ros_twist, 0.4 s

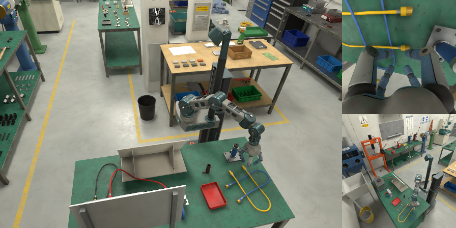R -169 599 90, -4 13 -99, -57 -81 -8, 45, tips 0 -32 157, 33 0 157, 0 32 157, -32 0 157. Base. Camera 568 1363 1271, -19 -73 -66, -97 22 4

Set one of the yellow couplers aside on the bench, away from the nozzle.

twist: {linear: {x: 0.000, y: -0.003, z: -0.016}, angular: {x: 0.00, y: 0.00, z: 0.00}}
gripper: {position: 0.046}
thumb: {thumb_x: 0.000, thumb_y: 0.000, thumb_z: 0.000}
index: {index_x: 0.000, index_y: 0.000, index_z: 0.000}
middle: {middle_x: 0.000, middle_y: 0.000, middle_z: 0.000}
ring: {ring_x: 0.000, ring_y: 0.000, ring_z: 0.000}
cmd_vel: {linear: {x: 0.000, y: 0.000}, angular: {z: 0.000}}
